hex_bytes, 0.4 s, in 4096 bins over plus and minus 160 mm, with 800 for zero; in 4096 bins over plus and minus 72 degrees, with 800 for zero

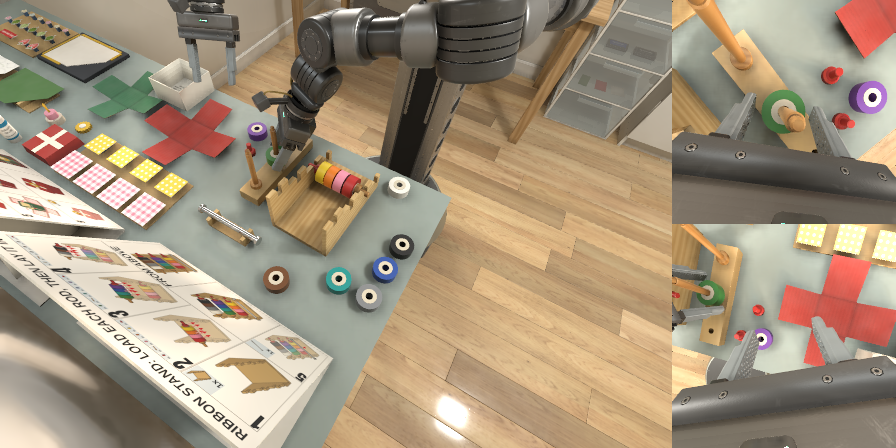R -250 455 660, -4 89 -45, -100 0 9, 66. L -115 559 540, -45 89 -8, -16 0 99, 66. Camera 1437, 3 84 53, 100 -3 0

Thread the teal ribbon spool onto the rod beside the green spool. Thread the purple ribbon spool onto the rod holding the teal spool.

69F60BA5F8D87EB65C65F9747D050C80080080066F
